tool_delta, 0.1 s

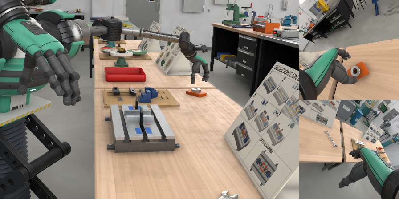R -184 179 656, 0 100 1, 93 0 -36, 96, tips 15 -12 123, 21 106 124, 4 106 125, -13 107 122, -28 104 102. L 251 375 1695, 1 100 2, -73 2 -68, 70, tips 15 -4 125, 24 -89 126, 6 -89 125, -10 -40 66, -21 -39 59. Base. Camera 437, 1 27 96, 100 -4 0

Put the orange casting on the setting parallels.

R500500500 L498502505499501500501t500500500i500499500m500500500r500500500l500500499 B500500500
